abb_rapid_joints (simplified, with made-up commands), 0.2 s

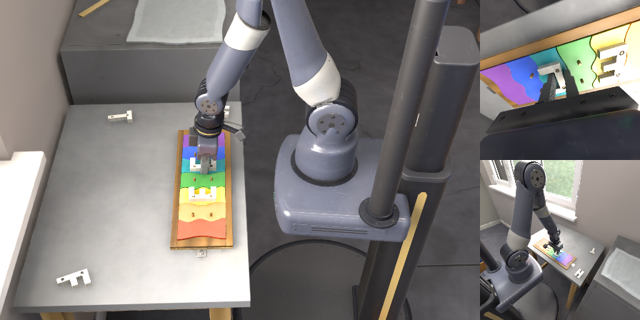R joints 1 30 125 3 18 -11, 358 -3 882, 12 1 -99, -12 99 0, 20. Torso joints 537. Base. Camera 174 1019 1921, 7 -71 -70, -100 -9 0
MoveAbsJ [1.2,30.4,125.1,2.6,17.6,-10.6], v10, fine, tool0;
g_MoveTo 19.6;
Set_torso [537.3];
Set_base [0.0,0.0,0.0];

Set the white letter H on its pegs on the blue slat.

MoveAbsJ [1.1,30.0,125.0,2.4,18.0,-10.4], v10, fine, tool0;
g_MoveTo 26.6;
Set_base [0.1,-0.1,0.0];
